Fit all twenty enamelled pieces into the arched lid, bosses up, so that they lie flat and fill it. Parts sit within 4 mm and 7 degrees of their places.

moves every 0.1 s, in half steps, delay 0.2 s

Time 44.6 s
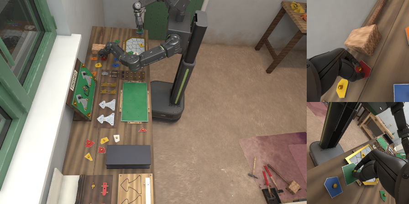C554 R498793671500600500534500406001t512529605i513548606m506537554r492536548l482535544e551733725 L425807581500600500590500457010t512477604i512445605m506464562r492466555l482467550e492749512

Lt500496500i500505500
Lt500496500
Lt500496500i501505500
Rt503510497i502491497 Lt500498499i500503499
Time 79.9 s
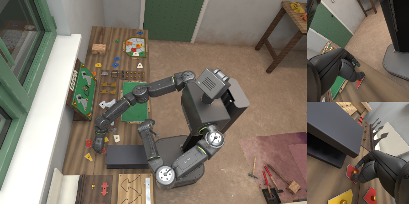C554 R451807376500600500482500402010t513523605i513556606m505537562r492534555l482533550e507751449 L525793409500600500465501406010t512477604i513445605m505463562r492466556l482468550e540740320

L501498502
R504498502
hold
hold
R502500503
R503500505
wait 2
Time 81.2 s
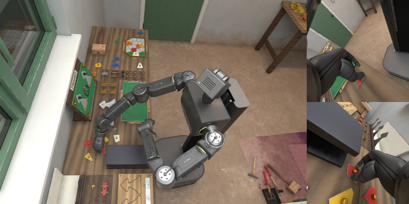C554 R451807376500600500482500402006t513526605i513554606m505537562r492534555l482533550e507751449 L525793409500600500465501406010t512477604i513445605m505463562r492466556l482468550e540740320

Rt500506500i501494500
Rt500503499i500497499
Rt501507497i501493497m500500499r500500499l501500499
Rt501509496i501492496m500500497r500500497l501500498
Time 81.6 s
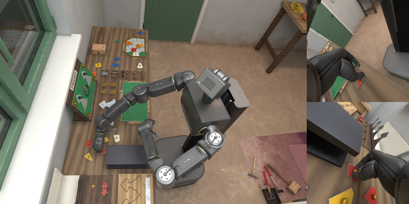C554 R451807376500600500482500402001t513529606i513550606m505537562r492534555l482533550e507751449 L525793409500600500465500406010t512477604i513445605m505463562r492466556l482468550e540740320

R504494502t501510497i502491497
R504468502m500500497l500500498
R504432502m500500497r500500498l500500498
R502370503r500500498e480436524
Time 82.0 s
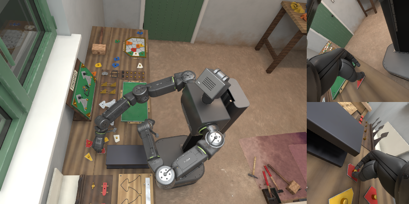C554 R451806376500600500482500402000t513530605i514549605m505537559r492534553l482533547e507751449 L525793409500600501465501406010t512477604i513445605m505463562r492466556l482468550e540740320

R504316502e478408525 L501500502498502501500
R504278502m500500497r500500498l500501498e482382516 L494502506498508501500
R505268501 L484508512500518500500
R504280502 L463516525500536500500e468518555
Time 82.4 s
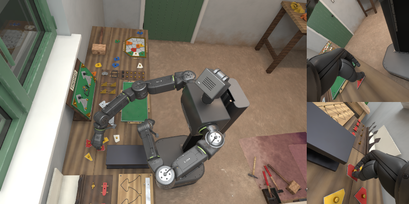C554 R451788376499600500482500402000t513530605i514549606m505537557r492534551l482533546e503739454 L525793409500600500464500407010t512477604i513445605m505463562r492466556l482468550e540740321

R505304501r500501499l500501499 L447528532500552500500e457526580
R505356504 L445546533501552502500e460534585
R507406503 L458562528501542502500e470538574
R504450502 L475566517501526502500
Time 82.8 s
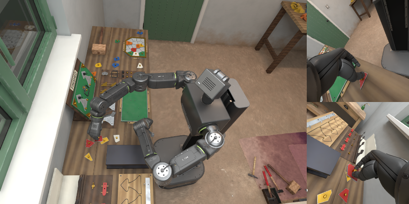C554 R451754376499600500482500402000t513530605i514549606m505537555r492534549l482534544e504722451 L519796413500600500447500415010t512477604i513445605m505463562r492466556l482468550e535744330

Rr499501499 L491558508
L497540502
hold
hold
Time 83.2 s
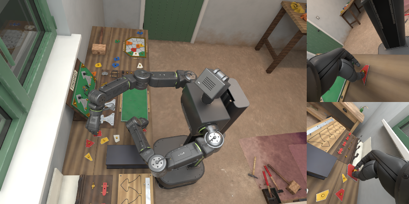C554 R451746376500600500482500402000t513530605i514549606m505537555r491535549l482535544e505719450 L515806415500600500435501424010t512477604i513445605m505463562r492466556l482468550e533749337

R504500502
hold
L503498501
Rt502509497
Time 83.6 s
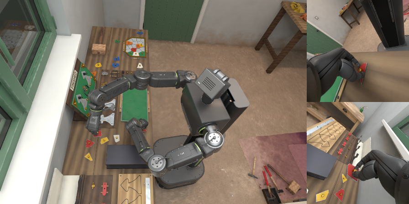C554 R451746376500600500482500402000t513530605i514549606m505537555r491535548l482535544e505719450 L515807416500600500435500424010t512477604i513445605m505463562r492466556l482468550e533750337

L500498500
L498498497
hold
L499498498
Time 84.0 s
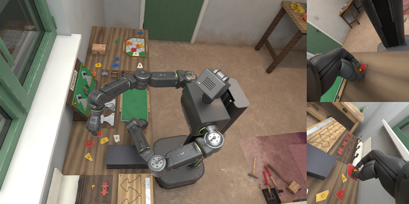C554 R451746376500600500482500402000t514531605i514550606m505537555r491535548l482535544e505719450 L514807415500600500435500424010t512477604i513445605m505463562r492466556l482468550e533750337

hold
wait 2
Lt500496500i500504500
hold
L501500502i500505500
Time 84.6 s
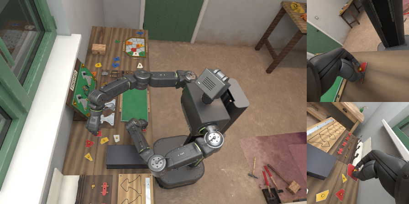C554 R451746376500600500482500402000t514531605i514550606m505537555r491535548l482535544e505719450 L514807415500600500435500424008t512475604i513447605m505463562r492466556l482468550e533750337

Lt500497500i500505500
Lt500497500i501505500
L502500499i501505500
Lt500499500i500503499
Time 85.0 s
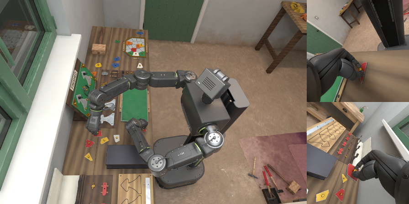C554 R451746376500600500482500402000t514531605i514550606m505537555r491535548l482535544e505719450 L514807415500600500435500424003t513472604i513451606m505463562r492466556l482468550e533750337

Lt501495498i501507497m501500498r500500498l500499498
L502488499t501494498i501507497m501500497l501500498
L502468499t501491498i501508498r500500497
L498432485500496500500i501507498m500500497l501500498
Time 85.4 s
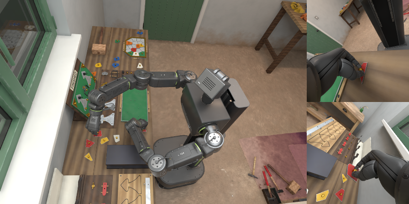C554 R451746376500600500482500402000t514531605i514550606m505537555r491535548l482535544e505719450 L514807415500600500435500424002t513472604i513453605m505463561r492466554l482467549e533750337

L492396460500488500500m500500497r500500498l500500498e508440455
L484380421500476500500t500493498r500500498l500500498e525410422
L475384377500462500500m500500497r500500498l500500498e551412392
L467406342499450498500e575432377
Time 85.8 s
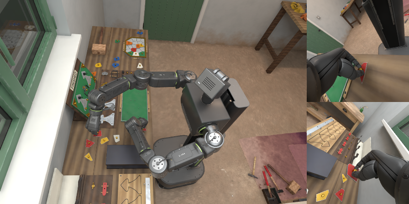C554 R451746376500600500482500402000t514531605i514550606m505537555r491535548l482535544e505719450 L512792408499600500441500419001t513471604i513452606m506463557r492467552l482467546e534742331

L460432318499442498500t501493498m500500498r500499498e593454376
R505504501500502500500 L457452306499440498500e602470387
R508514505500504500500 L455464303500438500500e604480397
R517542513500512500500 L457470311500440500500m500500499r499499499l500499499
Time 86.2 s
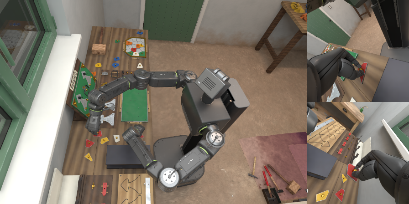C554 R451746376500600500482500402000t514531605i514550606m505537555r491535548l482535544e505719450 L506782385500600500463500407002t512472604i513452606m506463555r492466550l482467545e547733312

R532586525500524500500 L461474325499444498500
R545624536500534500500 L470480359499456498500
R553646540499540498500 L478486403497468499500
R551634537499536498500t502508497 L489494443
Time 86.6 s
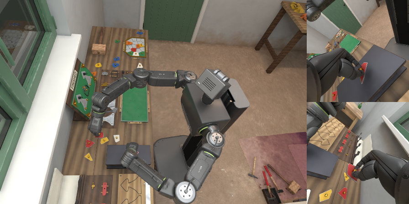C554 R455759379499600501469501405000t514531605i514550606m505537555r491535548l482535544e503724461 L499777355500600501495501400002t513472604i513452606m506463554r491465549l482466544e561731300

R543600528499526498500 L495496473
R529560517497516499500e500522531
R515530510e499506514
Re499498503
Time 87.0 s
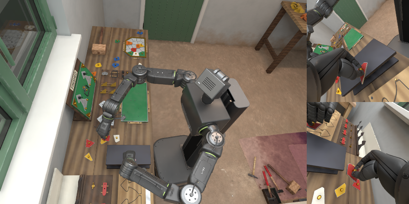C554 R461774383500600500456500410000t514530604i514549606m505537555r491535548l482535544e502731472 L498777350500600500500500400002t513472604i513452606m506463554r491465549l482466544e564731298

L501500502
hold
hold
hold
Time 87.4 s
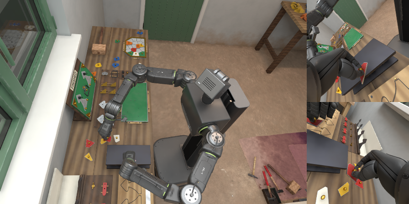C554 R461776383500600500455500411000t515530604i514549606m505537555r491535548l482535544e502731473 L498777350500600500500500400002t513472604i513452606m506463554r491465549l482466544e564731298

hold
hold
hold
R501498502
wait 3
B500498498
B501492490
B503482479
B505472467
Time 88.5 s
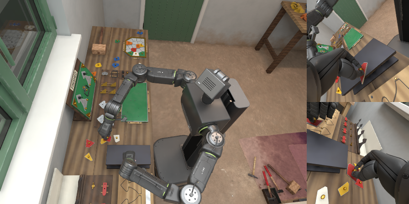C554 R461776385500600500454500411000t515530604i514549606m505537555r491535548l482535544e502731475 L497777351500600500499500400002t513472604i513452606m506463554r491465549l482466544e562731300

Lt502492498r500499499l500499499 B506463457
B506455447
R502498503500500500500 B506447439
B507441432
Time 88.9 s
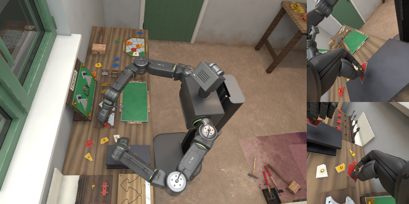C554 R451776423500600500442500418000t515530604i514549606m505537555r491535548l482535544e504731501 L483777384500600500486500401001t513472605i513452606m506463554r491464548l482465544e543731320

B507436426
B507433420
B507430417
B508429416
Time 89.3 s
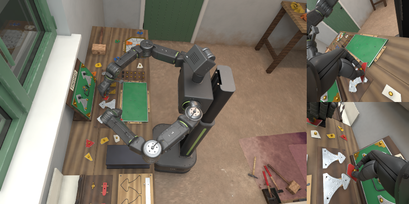C554 R447776474500600500428500431000t515530604i514549606m505537555r491535548l482535544e516731545 L471777430500600500467500405001t513472605i513452606m506463554r491464548l482465543e516731360

B508428417
Rt500508498i501490497 B507430419
R504498500 B507433422
B507438427
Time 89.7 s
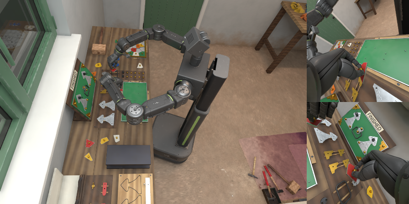C554 R456776539500600500414500450000t514530604i514549606m505537555r491535548l482535544e540731592 L469777490500600500446500416001t513472605i513452606m506463554r491464548l482465543e496731411

B506444434
B506451442
Lt500492498 B505458451
B505467461
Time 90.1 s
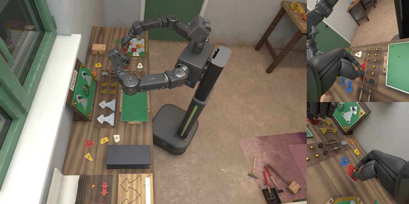C554 R478776594500600500405500469001t514530605i514549606m505537555r491535548l482535544e567731624 L480777543500600500429500429001t513472605i513452606m506463554r491464548l482465543e490731456

B504476471
B503486482
L498500492502498499500
hold
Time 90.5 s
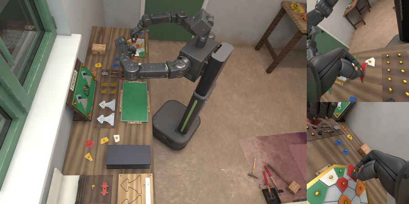C554 R488776611500600500403500476001t514530605i514549606m505537555r491535548l482535544e582731637 L486777561500600500424499435001t513471605i513452606m506463554r491464548l482465543e489731477

hold
L502498499
hold
hold
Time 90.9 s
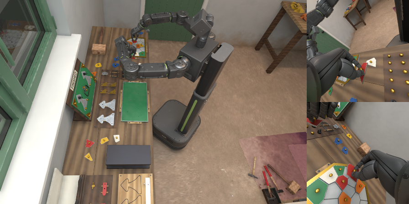C554 R487776610500600500403500476001t514530605i514549606m505537555r491535548l482535544e582731637 L485777559500600500425500434001t513471605i513452606m506463554r491464548l482465543e489731476

hold
hold
R504502507500502500500
R507510524500506500500
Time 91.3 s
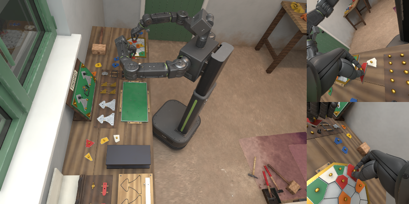C554 R487776610500600500403500476001t514530605i514549606m505537555r491535548l482535544e582731637 L486777560500600500425500434001t513471605i513452606m506463554r491464548l482465543e489731477

R514528562500512500500
R522548601500522500500
R531568643500530500500
R536582670500536500500e546540526
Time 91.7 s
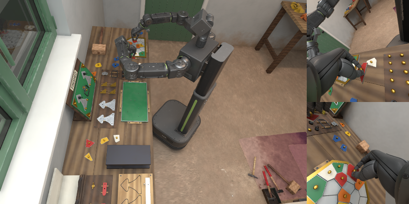C554 R488779617500600500402500481001t514530605i514549606m505537555r491535548l482535544e584733639 L486777560500600500425500434001t513471605i513452606m506463554r491464548l482465543e489731477

R536584675501536502500e540542520
R534580660501534502500e531538512
R528568619503526501500e516534504
R520558579502518499500e501528497
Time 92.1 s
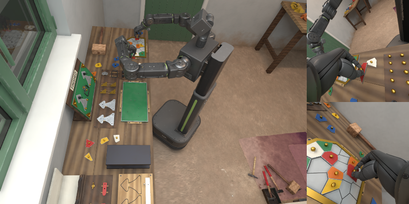C554 R494794646500600499400500502001t514530605i514549606m505537555r491535548l482535544e591739643 L486777560500600500425500434001t513471605i513452606m506463554r491464548l482465543e489731477

R511544540
R506534517
hold
hold
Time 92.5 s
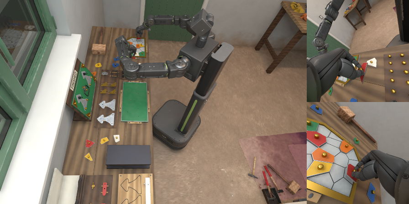C554 R496800653500600500400500507001t514530605i514549606m505537555r491535548l482535544e592743643 L486777560500600500425500434001t513471605i513452606m506463554r491464548l482465543e489731477

R502502499501500502500
hold
hold
hold
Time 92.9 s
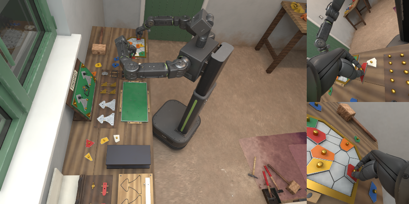C554 R496802653500600500400500507001t514530605i514549606m505537555r491535548l482535544e592744642 L486777560500600500425500434001t513471605i513452606m506463554r491464548l482465543e489731477

hold
hold
R503498498
R502498496
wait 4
R503500498501500502500
R503502498504500502500
R504504500
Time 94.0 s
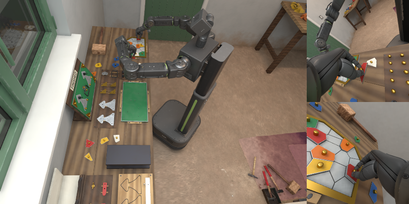C554 R496802653500600500400500507001t514530605i514549606m505537555r491535548l482535544e592744642 L486777560500600500425500434001t513471605i513452606m506463554r491464548l482465543e489731477

R504508500504500502500
R503508501
R503506501
hold
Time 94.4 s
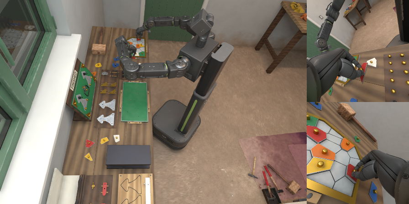C554 R496803653498600502400498507001t514530605i514549606m505537555r491535548l482535544e592744643 L486777560500600500425500434001t513471605i513452606m506463554r491464548l482465543e489731477

R503500501
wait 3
R502500499t500505499i500496499
R502502499t499500500i500499500
Rt500499500i500501500
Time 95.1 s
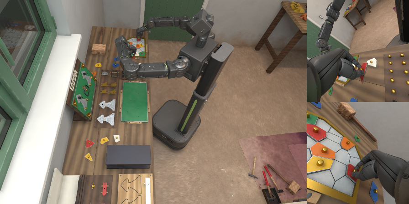C554 R496804654498600502400498507001t514529605i514549606m505537555r491535548l482535544e592745643 L486777560500600500425500434001t513471605i513452606m506463554r491464548l482465543e489731477

Rt500498500i500501500 L503498501
Rt501498500i500502500 L504500507500496500500
R503496498t501497500i500503500 L508504521500488500500
R504484500t500495499i500505499m500500502r500499502l500500501 L515512552500466500500
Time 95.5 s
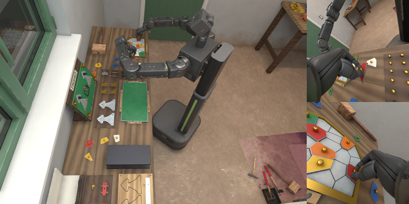C554 R496804654498600502400498507004t514527605i514551606m505537555r491535548l482535544e592745643 L486777560500600500425500434001t513471605i513452606m506463554r491464548l482465543e489731477

R510470501497500499500t499497499i499504499r500498503 L525522588500444500500
R529456506m500500506r500499505l501498503 L535532626500420500500
R558450511496500498500i499501500l500499503 L541538653500404500500e493480593
R603456519m500500504r500500503 L547540670501394502500
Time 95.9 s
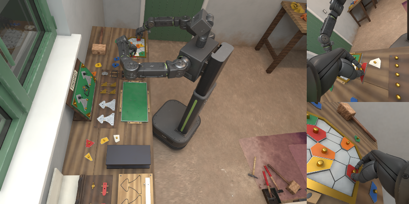C554 R497801654499600502400499507010t513524604i513555605m505537557r491534551l482534545e594743644 L488780571500600499443499418001t513471605i513452606m506463554r491464548l482465543e489732482

R644466525l500500501 L552540677503392501500
R675476529m500500502r500500502l500500501 L553540679504390502500
R689482530497500499500l500500501 L553540679504390502500
R681484528l500500501 L551542680505388504500
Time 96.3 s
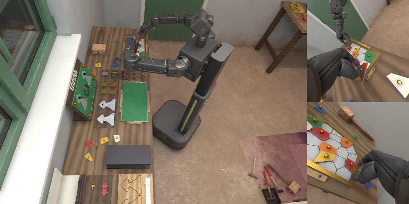C554 R515795657499600501400499508010t513524604i513556605m505537561r491534554l482534548e612740650 L495787597501600497496497400001t513471605i513452606m506463554r491464548l482465543e489727503

R662488523l500500501 L549542676505388504500e591526704
R620490516e605482495 L544538668506396506500e611542697
R581494509 L540536647506408506500e627562673
Rl501500501 L531534608505430504500e611576625
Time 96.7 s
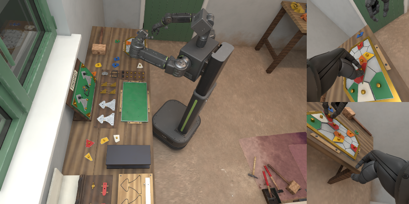C554 R540793661499600500400499508010t513524604i513555605m505537562r491534555l481534549e637738652 L502794625501600498551497414001t513471605i513452606m506463554r491464548l482465543e501729533

L522536566504454502500e585572582
R507498496 L512536530503474501500e553558545
Rl500499500 L505530511e530544519
L503520501
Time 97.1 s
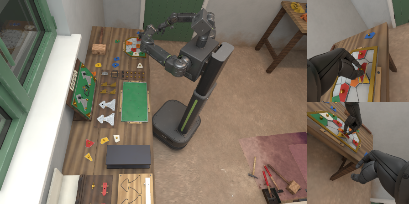C554 R545793662499600500400499507010t513524604i513555605m505537562r491534556l482534550e642736651 L506799639501600499575499434001t513471605i513452606m506463554r491464548l482465543e515739549

Rl500499500 L501508497501498502500
hold
hold
hold
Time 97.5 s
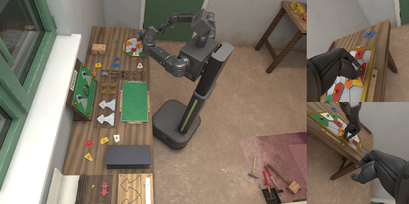C554 R546793662499600500400499507010t513524604i513555605m505537562r491534556l482533550e642736651 L506802640500600500576500435001t513471605i513452606m506463554r491464548l482465543e516742550

hold
hold
R498498497 L500498496
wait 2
L500498496
hold
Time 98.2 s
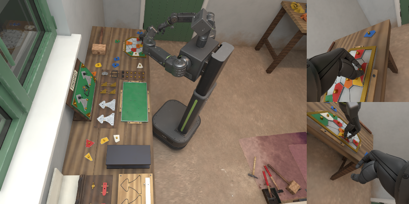C554 R545793662499600500400500508010t513524604i513555605m505537562r491534556l482533550e642736651 L506802639500600500576500436001t513471605i513452606m506463554r491464548l482465543e516743550

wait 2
L501498497497498499500
L501502497e510516505
L501506497e510522505
L500508496e507526500
